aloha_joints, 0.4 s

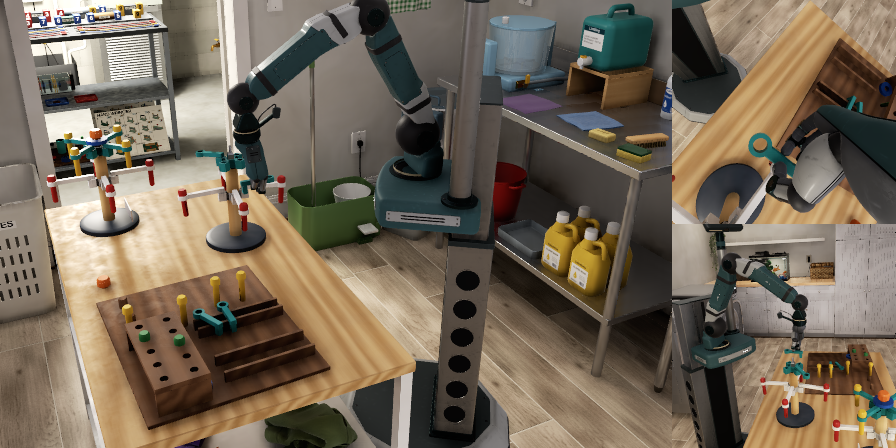R joints -28 18 108 57 -91, 452 169 231, 26 -55 -80, -41 69 -60, 4, tips 18 32 107, 18 59 108, 7 44 64. Torso joints 668. Base. Camera -40 1785 978, 15 -88 -46, -98 -17 0
[-0.488, 0.317, 1.878, 0.992, -1.584, 0.05, 0.018, 0.032, 0.107, 0.018, 0.059, 0.108, 0.007, 0.044, 0.064, 0.668, 0.000, 0.000, 0.000]

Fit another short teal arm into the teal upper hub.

[-0.278, 0.321, 1.737, 1.149, -1.192, 0.00, 0.018, 0.035, 0.105, 0.018, 0.056, 0.106, 0.007, 0.044, 0.064, 0.668, 0.000, 0.000, 0.000]
